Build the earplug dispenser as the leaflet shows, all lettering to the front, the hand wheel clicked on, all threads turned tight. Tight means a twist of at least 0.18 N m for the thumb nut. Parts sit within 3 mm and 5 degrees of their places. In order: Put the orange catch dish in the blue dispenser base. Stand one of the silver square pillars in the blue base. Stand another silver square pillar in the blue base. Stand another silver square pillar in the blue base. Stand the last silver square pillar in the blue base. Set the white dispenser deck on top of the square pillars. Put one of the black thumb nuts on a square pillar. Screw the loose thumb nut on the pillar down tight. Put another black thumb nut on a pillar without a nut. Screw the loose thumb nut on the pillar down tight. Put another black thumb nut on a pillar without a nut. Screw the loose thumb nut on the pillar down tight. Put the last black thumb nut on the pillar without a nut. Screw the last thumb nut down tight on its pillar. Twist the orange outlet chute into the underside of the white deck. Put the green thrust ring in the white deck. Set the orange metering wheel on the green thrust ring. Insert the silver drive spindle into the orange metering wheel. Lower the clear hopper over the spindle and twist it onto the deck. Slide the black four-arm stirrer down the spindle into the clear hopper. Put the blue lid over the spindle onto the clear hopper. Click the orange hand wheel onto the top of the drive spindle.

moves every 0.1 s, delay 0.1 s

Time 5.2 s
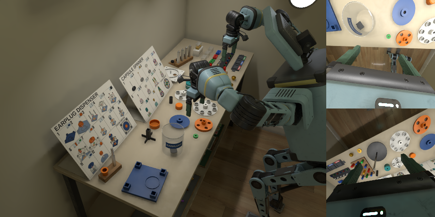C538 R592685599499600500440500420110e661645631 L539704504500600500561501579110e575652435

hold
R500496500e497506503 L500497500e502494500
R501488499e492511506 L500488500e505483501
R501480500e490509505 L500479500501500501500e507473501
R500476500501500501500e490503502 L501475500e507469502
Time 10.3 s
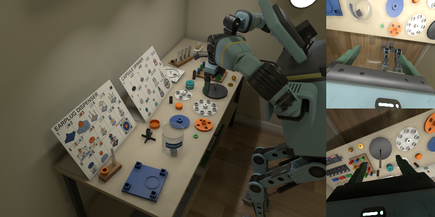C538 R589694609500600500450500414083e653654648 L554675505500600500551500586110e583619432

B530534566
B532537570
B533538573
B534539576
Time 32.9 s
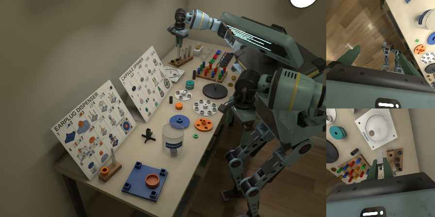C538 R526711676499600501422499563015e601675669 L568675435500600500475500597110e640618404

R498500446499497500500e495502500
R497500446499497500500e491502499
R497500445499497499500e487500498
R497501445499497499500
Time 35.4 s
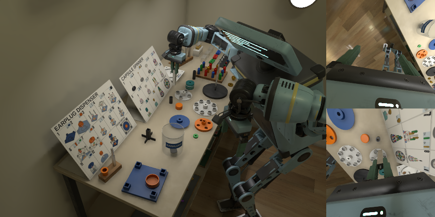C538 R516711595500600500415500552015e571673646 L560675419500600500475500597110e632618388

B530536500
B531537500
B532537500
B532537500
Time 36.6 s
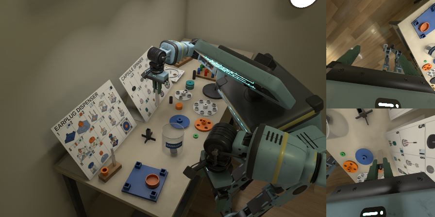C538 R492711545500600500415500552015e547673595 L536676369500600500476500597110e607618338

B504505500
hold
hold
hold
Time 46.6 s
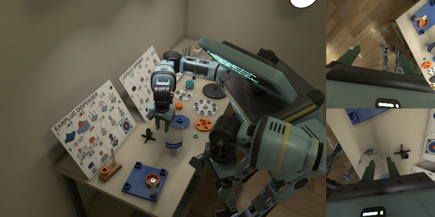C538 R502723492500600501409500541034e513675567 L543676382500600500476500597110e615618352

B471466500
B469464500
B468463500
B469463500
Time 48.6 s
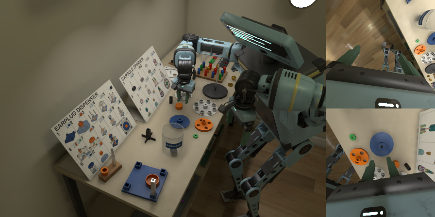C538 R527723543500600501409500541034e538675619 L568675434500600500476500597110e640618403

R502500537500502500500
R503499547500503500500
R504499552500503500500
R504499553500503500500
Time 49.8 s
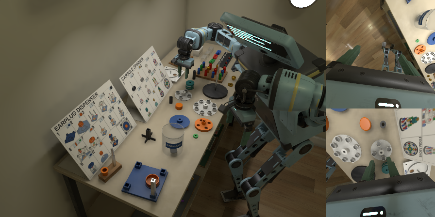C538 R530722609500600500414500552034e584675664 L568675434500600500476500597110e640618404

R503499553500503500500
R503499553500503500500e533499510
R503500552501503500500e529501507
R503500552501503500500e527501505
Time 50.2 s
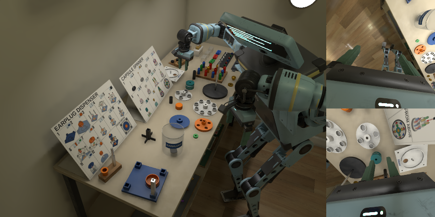C538 R531722629500600500417500555034e596674667 L568675434500600500476500597110e640618404

R504499553500503500500e524501504
R504499553500503500500
R503499553
R503500552501502500500
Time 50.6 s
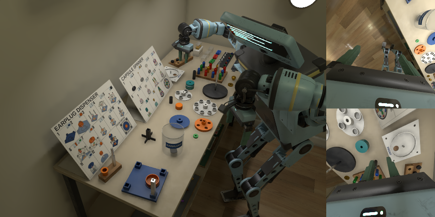C538 R533722655500600500419500559034e608674669 L568675434500600500476500597110e640618404

R503499552501503500500
R503499552500503500500
R503500553500503500500e500502500
R503500553501503500500e495504500
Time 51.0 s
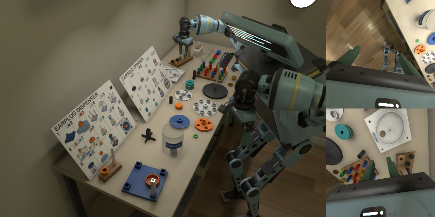C538 R534722678500600499422501562034e610674670 L568675434500600500476500597110e640618404

R503499552501503500500
R503499551501503500500
R503500549501503500500
R502500544
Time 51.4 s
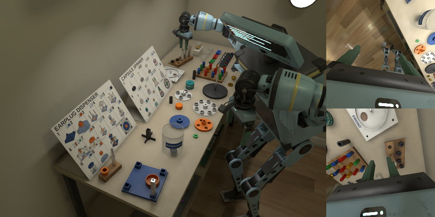C538 R535721700500600499424501565034e605674669 L568675434500600500476500597110e640618404

R501499533501501501500
R500499521
R499500510501501500500
hold
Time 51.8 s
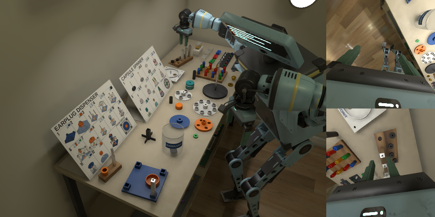C538 R535721710500600500425500567034e600673668 L568675434500600500476500597110e640618404

hold
hold
hold
hold
R498507500
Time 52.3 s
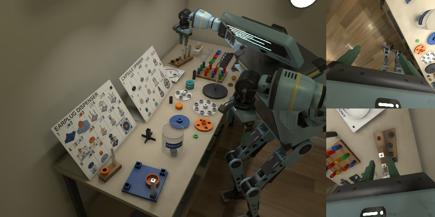C538 R535721710500600500426500567034e600673668 L568675434500600500476500597110e640618404

R497514500
R498519501
R499522501
R499522500
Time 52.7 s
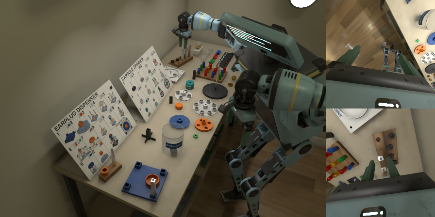C538 R534728710500600500426500567034e599674668 L568675434500600500476500597110e640618404

R500521500
R500517500
R500513500
R500507500
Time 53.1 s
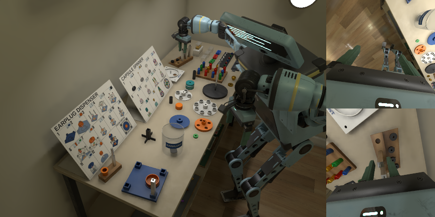C538 R534736710500600500426500567034e598674668 L568675434500600500476500597110e640618404

hold
hold
R500500500500500500473
hold
hold
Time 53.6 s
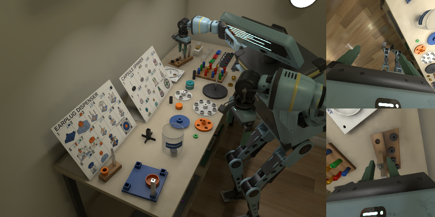C538 R534737710500600500426500567032e598674668 L568675434500600500476500597110e640618404

hold
hold
hold
R500488500
R500475499
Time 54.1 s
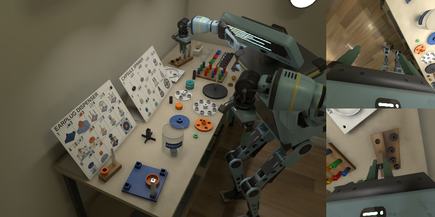C538 R534737710500600500425500567015e598674668 L568675434500600500476500597110e640618404

R499461497e502500501
R498452493499499500500
R496454480
R493463466500498500500
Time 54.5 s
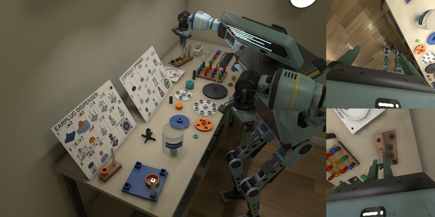C538 R534722709500600500425500566015e599674668 L568675434500600500476500597110e640618404

R491478454500497500500
R490491447499497500500
R490498445499497500500e506502501
R489500445499497500500e501502500
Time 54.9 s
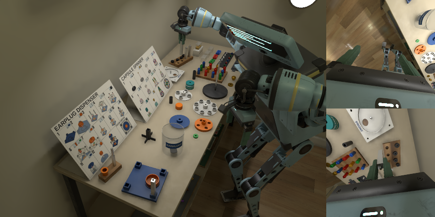C538 R530711688499600500423499563015e603673669 L568675434500600500476500597110e640618404

R489501444499497499500e495503500
R489501444500497499500
R488500444500497500500
R489501444499497500500
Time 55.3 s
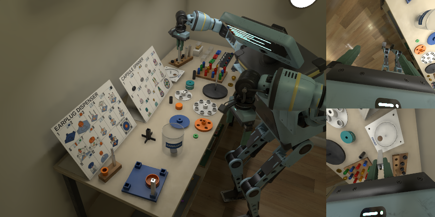C538 R526711664500600501420499560015e600674668 L568675434500600500476500597110e640618404

R489500444499497500500
R489500444499496500500
R489500445499496500500
R490500445500497500500
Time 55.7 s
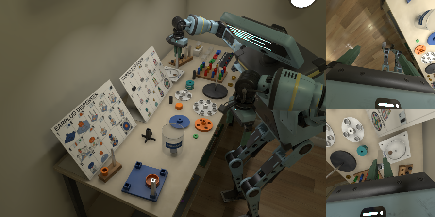C538 R522711643499600500417500556015e594673667 L568675434500600500476500597110e640618404

R490500445500497500500
R489499446499497500500
R490499448499497500500
R491500453500497500500
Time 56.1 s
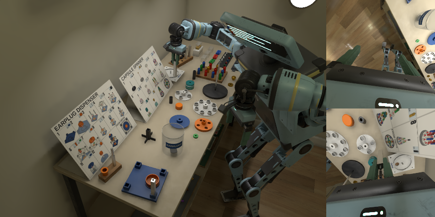C538 R518711620499600500415500552015e580674662 L568675434500600500476500597110e640618404

R493500465e476497487
R495500478500499500500
R498499489
hold
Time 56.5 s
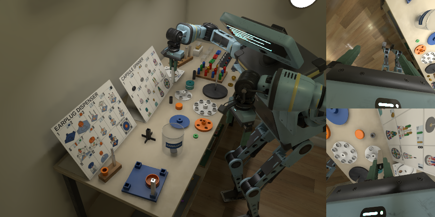C538 R515711603500600500413500550015e569673656 L568675434500600500476500597110e640618404

hold
hold
B501502500
B505505500
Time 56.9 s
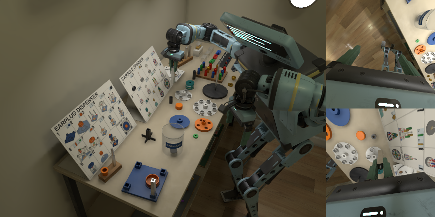C538 R515711603500600500413500550015e569673655 L568675434500600500476500597110e640618403

B509510500
B514515500
B518520500
B522524500
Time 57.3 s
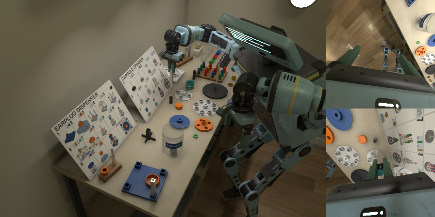C538 R512711597500600499413500550015e566673651 L565675428500600500476500597110e637618399

B525528499
B528531499
B530534499
B532536500
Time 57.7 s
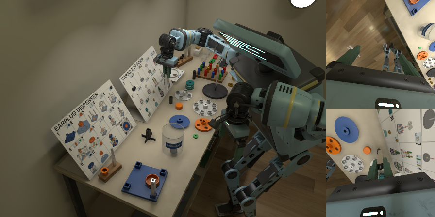C538 R504711583500600500413500550015e559673637 L557675414500600500476500597110e630618385

B533537500
B533537500
B532536499
B531535499
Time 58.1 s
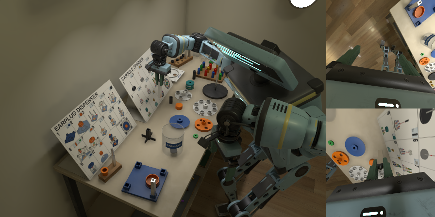C538 R494711563500600500413500550015e550673618 L547675394500600500476500597110e620618366

B530533499
B528530500
B524527500
B520523500
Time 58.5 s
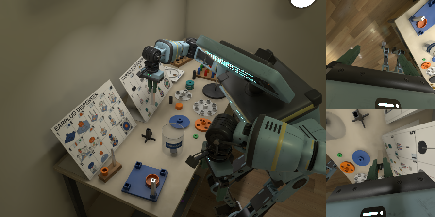C538 R485711547500600500413500550015e541673601 L538676377500600500476500597110e611618349

B517519500
B513514500
B508509500
hold
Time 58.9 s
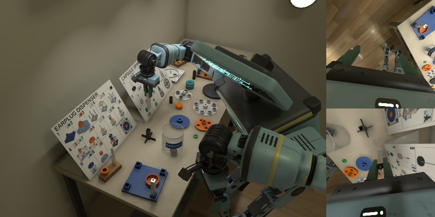C538 R481711538500600500413500550015e536673591 L533676368500600500476500597110e605618339

hold
hold
hold
hold
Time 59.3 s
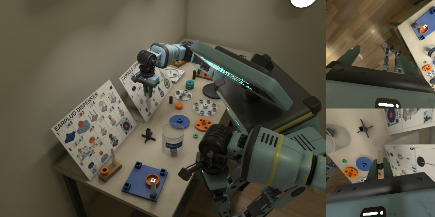C538 R481711538500600500413500550015e535673590 L533675369500600500476500597110e605618338

hold
hold
hold
R498500489500499500500
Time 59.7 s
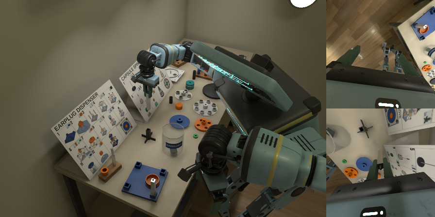C538 R481711538500600500413500550015e535673590 L533675369500600500476500597110e605618338

R495500475
R492500460500498500500
R491500451500497500500
R490500446500497500500
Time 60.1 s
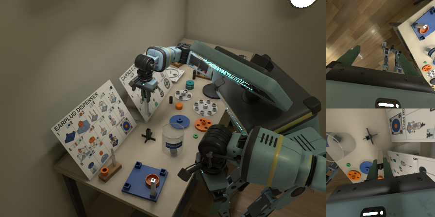C538 R479711525500600500412500548015e528673585 L533675369500600500476500597110e605618338

R490500446500497500500e466497464
R490500445500497500500e468495461
R490500445500497501500
R490500445500497501500
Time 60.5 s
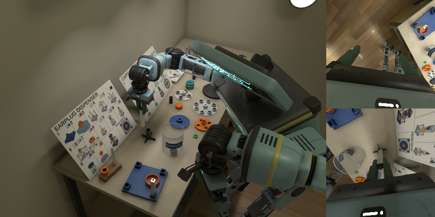C538 R475711501500600500410500544015e514672569 L533675369500600500476500597110e605618338

R490501445500497500500
R490500445499497500500
R490500445499497500500
R489500446500497501500
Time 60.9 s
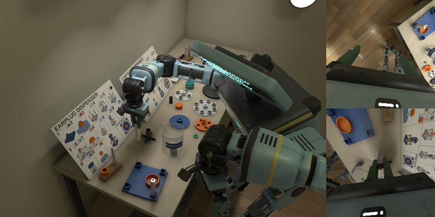C538 R471711478500600500408500540015e503672549 L533675368500600500476500597110e605618338

R489500446500497501500
R490500445500497501500
R490500445500497501500
R490502446499497500500
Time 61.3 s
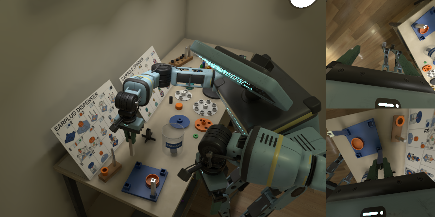C538 R466711454500600501407500536015e498671526 L533675368500600500476500597110e605618338

R490506449499497500500
R492520458500497501500
R494532470500498501500
R496530482
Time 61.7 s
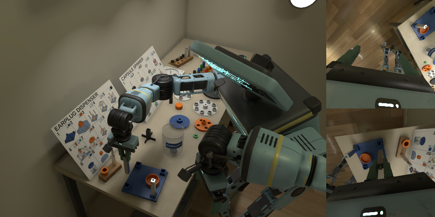C538 R463719432500600500405500532015e501673499 L533675368500600500476500597110e605618338

R497520490
R498510495
hold
hold
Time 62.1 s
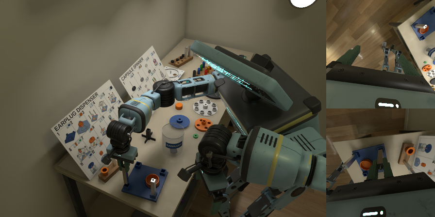C538 R462725429500600500405500531015e502675495 L533675368500600500476500597110e605618338

R500500500500499500500
hold
hold
R501504501500501500500
R501508501500502501500
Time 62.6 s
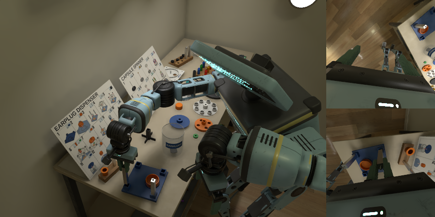C538 R462725429500600500405500531015e502676495 L533675368500600500476500597110e605618338

R500510501
R500508501
hold
hold
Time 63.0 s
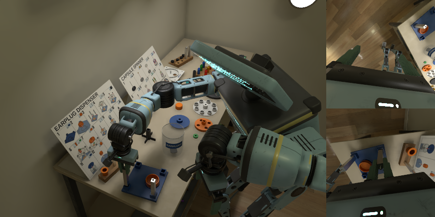C538 R462729430499600500405499532015e501678496 L533675368500600500476500597110e605618338

R500500500
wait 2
R500502500
R500504500500500499500
R500506500
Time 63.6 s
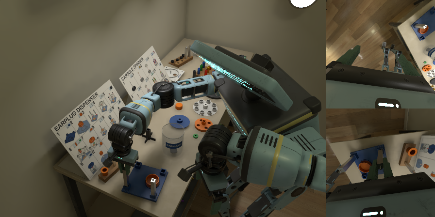C538 R462729430499600500405499532015e501678496 L533675368500600500476500597110e605618338

R500506500
R500506500
R500505500
R500505500
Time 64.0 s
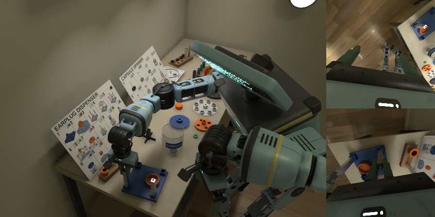C538 R462732430500600500405500532015e502679496 L533675368500600500476500597110e605618338

R500505500
R500506500
R500506500
R500505500
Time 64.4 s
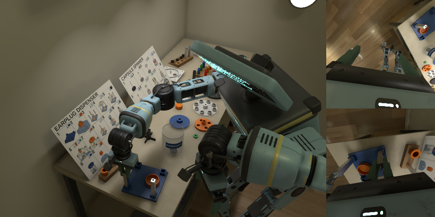C538 R462735430500600500405500532015e502681496 L533675368500600500476500597110e605618338

R500504500
R500500500
hold
hold
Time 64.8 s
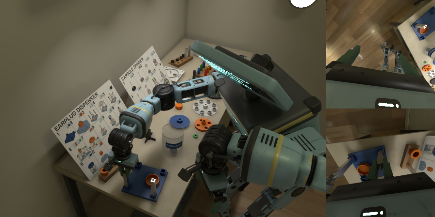C538 R462735430500600500405500532015e502681496 L533675368500600500476500597110e605618338

hold
hold
hold
R500500500500500500513
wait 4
